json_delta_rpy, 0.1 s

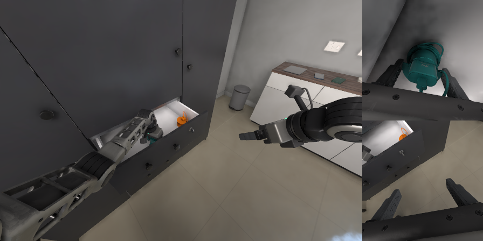R 423 -207 321, 56 26 -79, 42 -91 0, 94. L 568 203 48, 12 -3 -99, 33 94 1, 78. Base. Head 6 42. Camera 123 8 624, 74 7 -67, 10 -100 0

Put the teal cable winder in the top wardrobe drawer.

{"left": {"position": {"x": -2.3, "y": 1.4, "z": 0.4}, "rotation": {"roll": -0.2, "pitch": 0.0, "yaw": -0.5}, "grip": 0.62}}
